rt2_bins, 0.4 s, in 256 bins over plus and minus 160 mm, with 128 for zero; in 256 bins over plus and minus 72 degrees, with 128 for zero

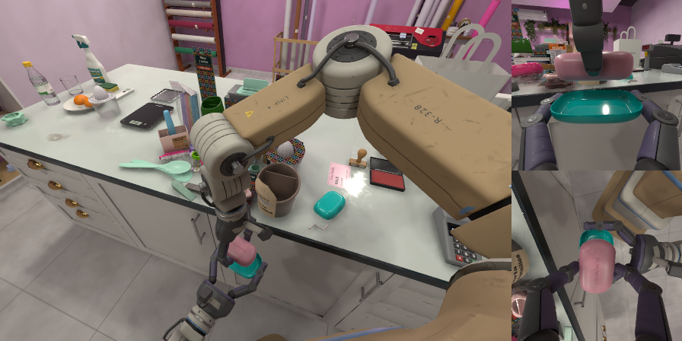R 329 -104 79, -4 -3 -100, -51 86 0, 49, tips 0 -33 146, 0 33 146. L 334 -114 21, 53 -84 11, -85 -53 2, 101, tips 0 59 146, 0 -58 147. Camera 91 -35 572, 65 -31 -69, -43 -90 0

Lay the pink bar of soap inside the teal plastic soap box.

0 127 127 107 124 125 130 185 128 128 128 128 128 128 128 128 128 128 128 128 82 128 128 128 128 128 128
